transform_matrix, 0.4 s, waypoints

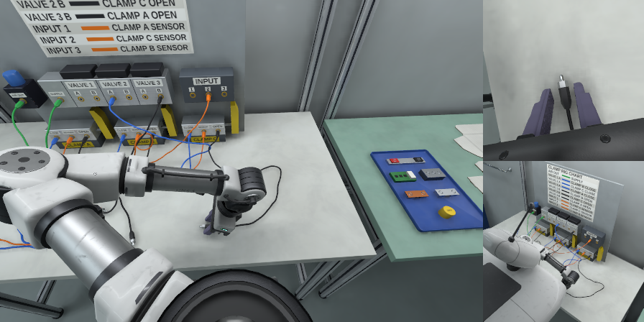R 535 68 19, 3 49 -87, 100 -8 0, 29. Base. Head -4 48. Camera 249 -5 603, 67 -5 -74, -7 -100 0
matrix: 0.070 0.997 0.035 0.535 0.866 -0.078 0.494 0.068 0.495 -0.004 -0.869 0.019; gripper: 0.029
base: 0.000 0.000 0.000
head: -0.070 0.838

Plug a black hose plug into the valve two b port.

matrix: 0.070 0.997 0.036 0.534 0.866 -0.079 0.494 0.068 0.495 -0.004 -0.869 0.016; gripper: 0.001
